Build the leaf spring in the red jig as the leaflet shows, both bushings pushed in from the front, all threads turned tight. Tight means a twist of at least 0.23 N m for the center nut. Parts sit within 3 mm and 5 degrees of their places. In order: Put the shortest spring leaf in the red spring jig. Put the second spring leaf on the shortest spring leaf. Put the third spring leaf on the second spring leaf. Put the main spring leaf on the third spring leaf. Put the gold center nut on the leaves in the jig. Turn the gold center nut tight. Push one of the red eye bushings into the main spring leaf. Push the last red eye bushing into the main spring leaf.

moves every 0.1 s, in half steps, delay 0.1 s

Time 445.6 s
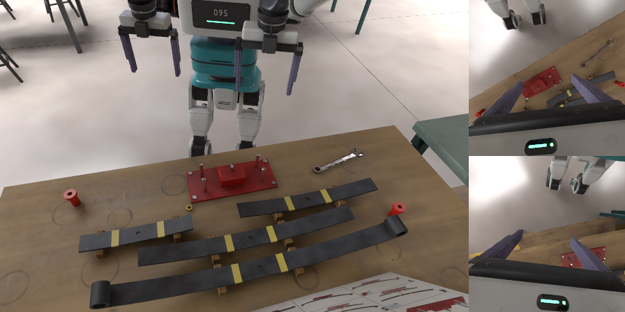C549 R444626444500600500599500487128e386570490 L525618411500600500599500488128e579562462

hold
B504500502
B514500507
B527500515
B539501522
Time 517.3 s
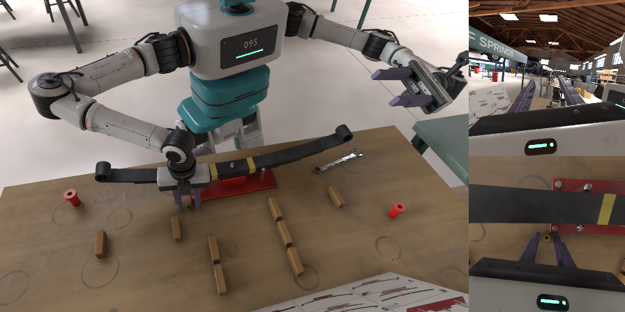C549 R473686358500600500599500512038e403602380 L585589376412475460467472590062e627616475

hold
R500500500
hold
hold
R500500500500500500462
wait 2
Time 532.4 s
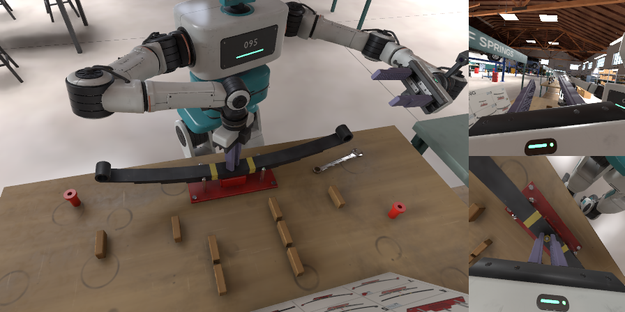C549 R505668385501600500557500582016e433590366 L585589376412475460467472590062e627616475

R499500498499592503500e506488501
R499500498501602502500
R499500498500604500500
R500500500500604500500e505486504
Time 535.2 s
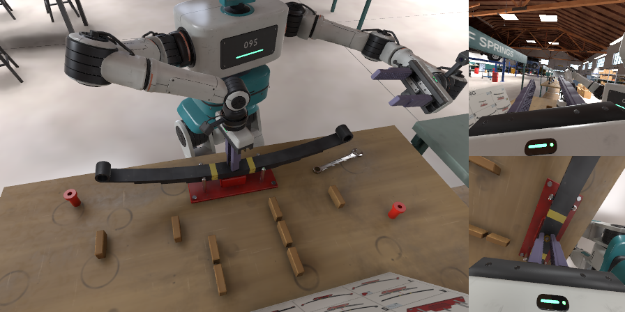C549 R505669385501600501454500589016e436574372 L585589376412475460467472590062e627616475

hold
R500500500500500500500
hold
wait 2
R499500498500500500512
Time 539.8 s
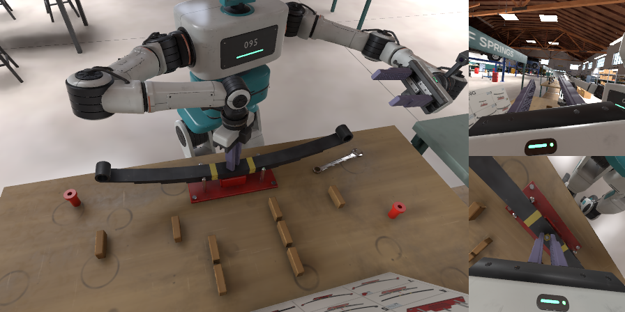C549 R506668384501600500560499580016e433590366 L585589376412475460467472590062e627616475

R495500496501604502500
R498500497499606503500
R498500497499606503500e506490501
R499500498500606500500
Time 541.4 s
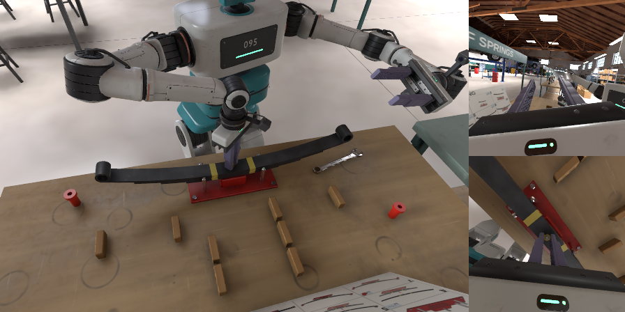C549 R504668385500600502436501423016e434581369 L585589376412475460467472590062e627616475

R506500487496606500500e507486503
R504500488496606500500e506484506
R503500486496606500500e504484507
R503500486497606502500e508484505
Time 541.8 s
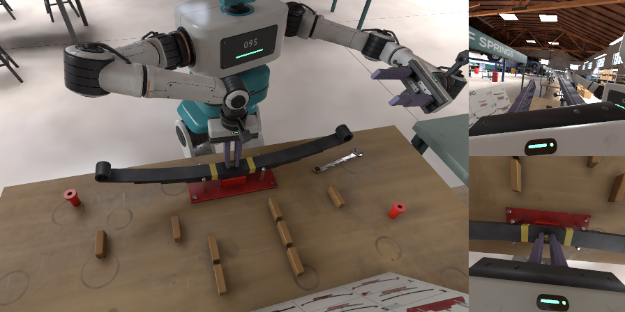C549 R505668386501600502400501492016e434579370 L585589376412475460467472590062e627616475

R500500486497606502500e509482506
R500500486497606502500e507480507
R499500487496606505500
R497500488498594504500
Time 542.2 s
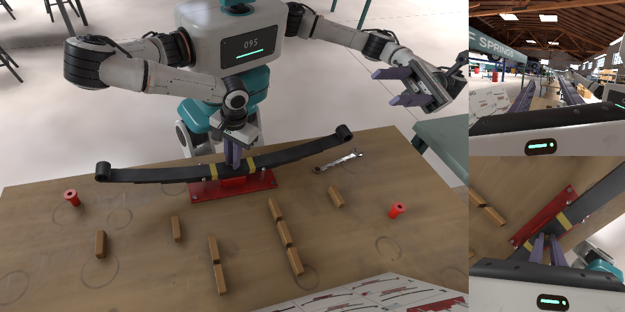C549 R505668385502600502425500567016e435576371 L585589376412475460467472590062e627616475

R497500488498556504500
hold
R495500489497504502500
hold
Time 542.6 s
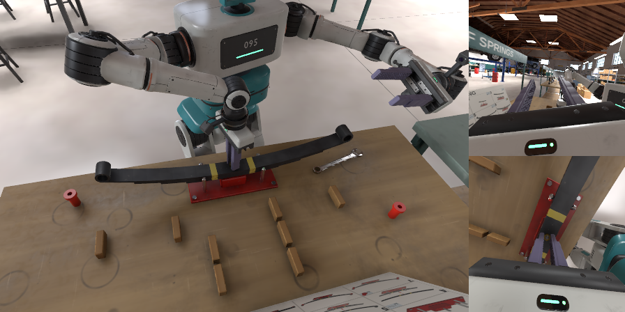C549 R506668385501600501453499588016e436574372 L585589376412475460467472590062e627616475

hold
R499500498500500500500
hold
hold
hold
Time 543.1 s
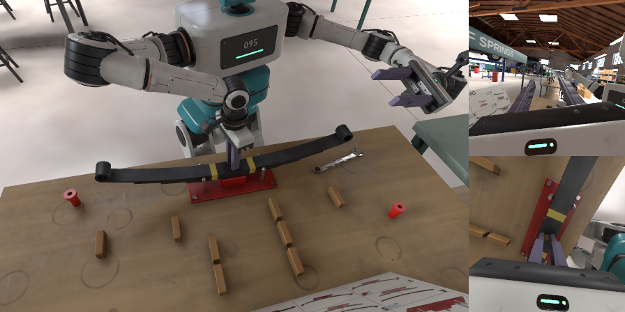C549 R506668385501600501453499588016e436574372 L585589376412475460467472590062e627616475

R500500500
hold
hold
hold
R500500500500500500512
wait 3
R500500500500498500500
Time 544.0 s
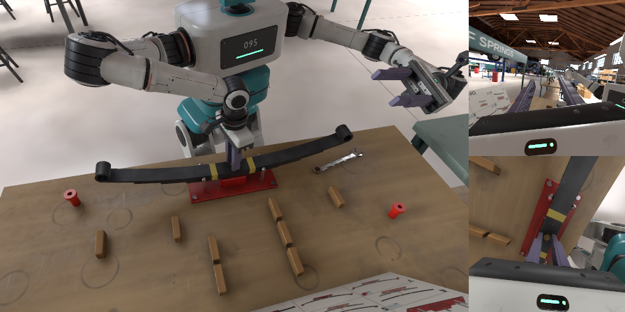C549 R506668385501600501453499588028e436574372 L585589376412475460467472590062e627616475

R498500497498468501500
R495500492497424502500
R495500492498400501500
R497500495500396500500e492514495
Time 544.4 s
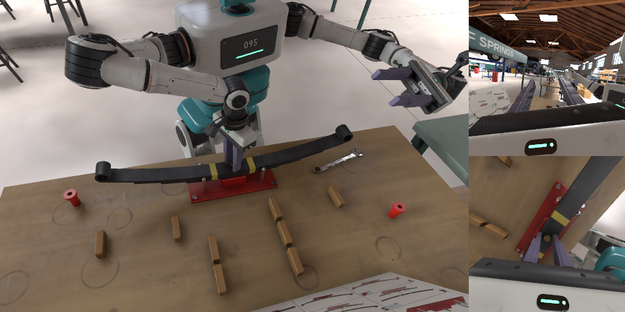C549 R505668384500600500430500572028e435575371 L585589376412475460467472590062e627616475

R497500499500396500500
R497500499500396500500
R497502499500396500500e495512496
R499500498502394499500
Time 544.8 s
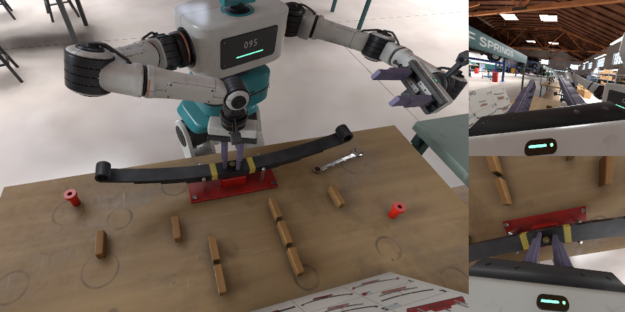C549 R504668384500600500400500500028e434579370 L585589376412475460467472590062e627616475

R499500498502394499500
R499500498500396500500e498510497
R499500498500396500500
R498500497500396500500
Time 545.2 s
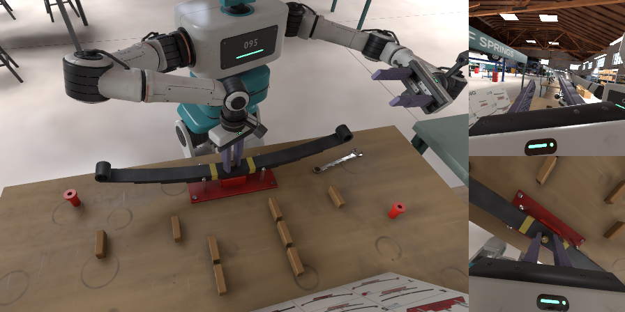C549 R505668384500600500431500428028e433582369 L585589376412475460467472590062e627616475

R498502497500396500500e496508498
R498502497500394500500
R500500496500394500500
R501500497500396500500e498508497
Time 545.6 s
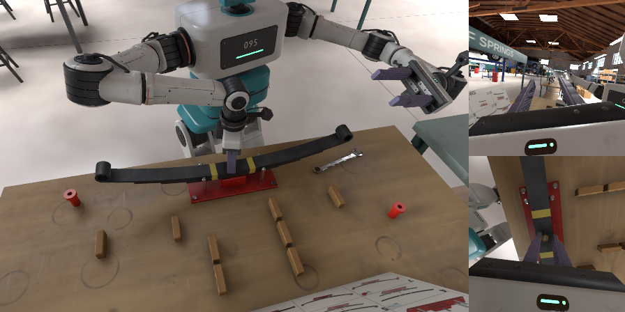C549 R504668383500600500504500400028e433584368 L585589376412475460467472590062e627616475

R501500497500396500500
R502500499500396500500
R502500499499396498500e499508498
R500500500500394500500
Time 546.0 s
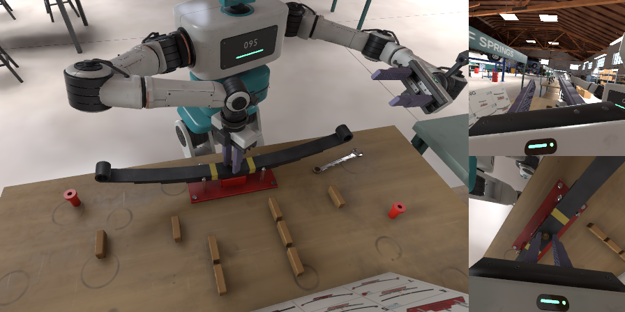C549 R505668383500600500575500434028e433587367 L585589376412475460467472590062e627616475

R500500500500394500500e499506498
R500500500500396500500
R499500503500396500500
R499500503500396500500e497504499
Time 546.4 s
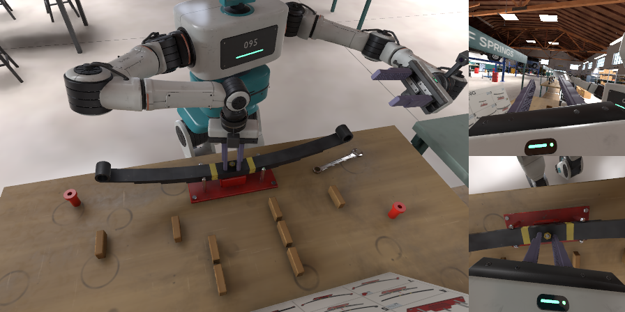C549 R505668383500600500600500508028e432588367 L585589376412475460467472590062e627616475

R500500500500396500500
R500500500500396500500
R498500501501426502500
R497500499501470502500
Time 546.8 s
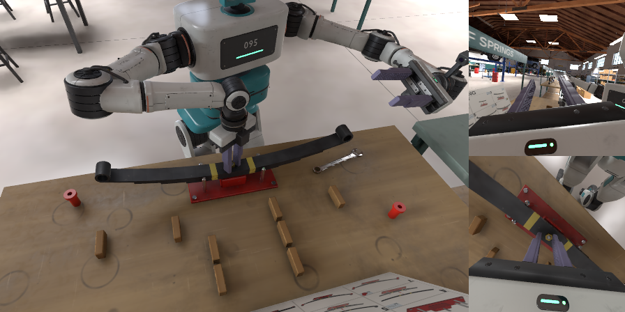C549 R505668383501600500564500577028e432590367 L585589376412475460467472590062e627616475

hold
R499500498500500500472
hold
hold
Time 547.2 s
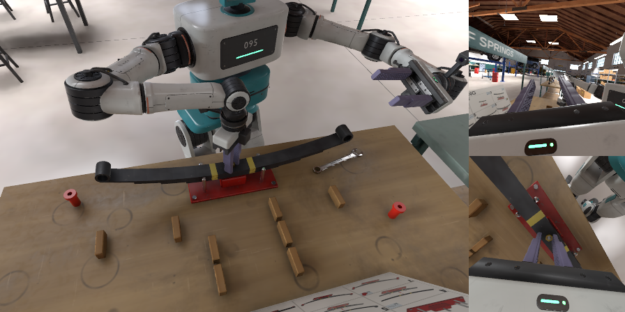C549 R505668383500600500552499585028e432591367 L585589376412475460467472590062e627616475

hold
hold
hold
R494500490497504502500
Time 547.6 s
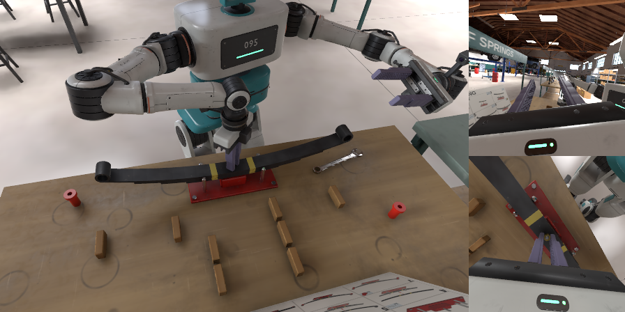C549 R505668385501600501552499585016e432591366 L585589376412475460467472590062e627616475

R494500490497534502500e501492502
R494500490497576502500e499486503
R494500490498600504500e504488502
R495500492498606504500e501488502
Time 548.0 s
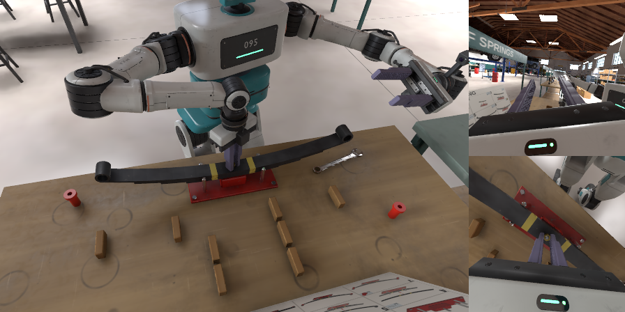C549 R505668384501600501580499561016e432590367 L585589376412475460467472590062e627616475

R495500492498608504500e501488502
R496500493499608503500e501490502
R497500492498608504500e506488501
R497500492497608502500e504488502
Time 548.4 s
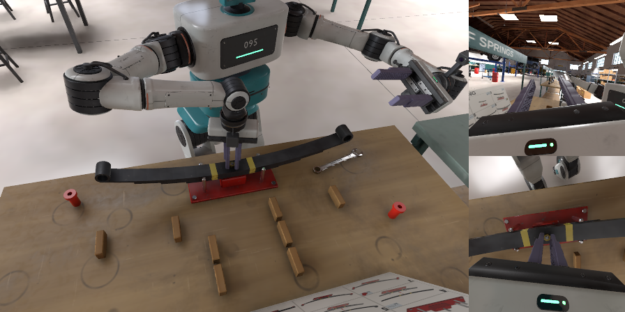C549 R505668384501600501599500485016e432588367 L585588376412475460467472590062e627616475

R499500491498608501500e502490503
R500500493498606501500e504490502
R502500492497606502500
R502500492498608501500
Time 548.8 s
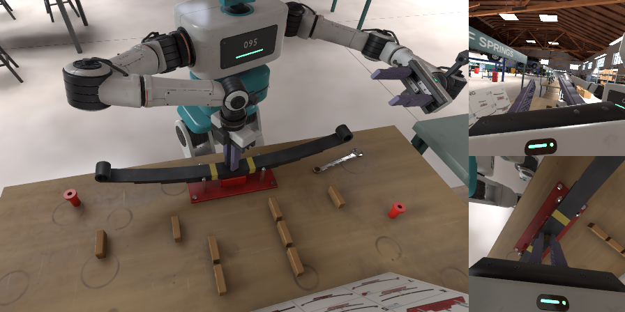C549 R504668384500600501558500418016e432586368 L585588376412475460467472590062e627616475

R503500489498608501500e505486504
R503500489498608501500e506480506
R503500489498608501500
R503500486497608502500
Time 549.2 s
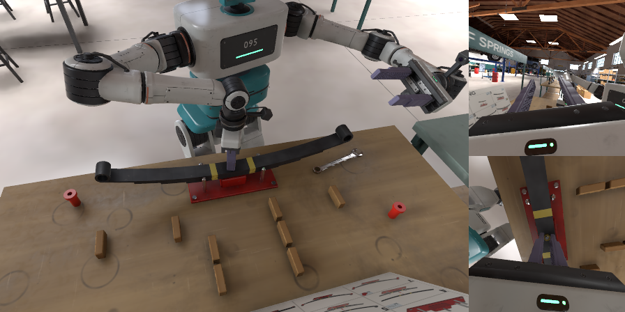C549 R504668385500600502481501402016e433583368 L585589376412475460467472590062e627616475

R503500486497608502500
R502502485496608500500e503486505
R502502485496608500500e504480507
R501502483497608502500
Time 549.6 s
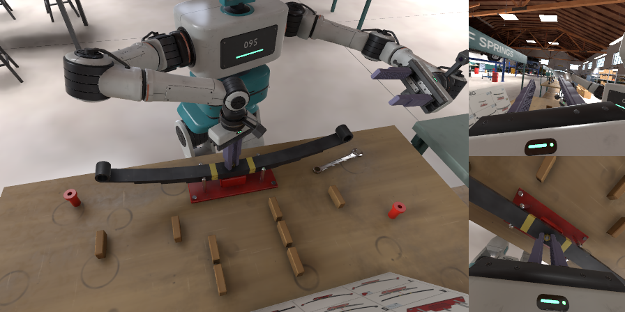C549 R505668385500600502416501446016e433581369 L585588376412475460467472590062e627616475

R501502483495608503500
R500502481495608503500
R498502482495608503500e506482506
R498502482495608503500e507478507
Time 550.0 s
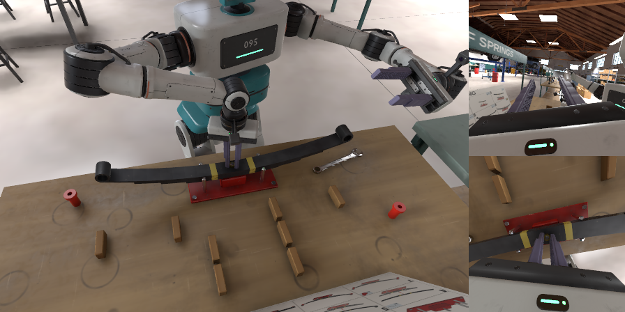C549 R505668386501600503403500523016e434579370 L585588376412475460467472590062e627616475

R497502483495608503500e507480507
R496502482496606505500e509480506
R494502483496576505500
R495500484496534505500
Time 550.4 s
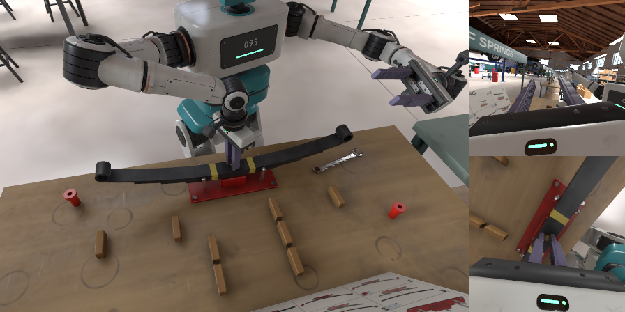C549 R505668385502600502446499584016e434575371 L585588376412475460467472590062e627616475

hold
hold
R499502498500500500500
hold
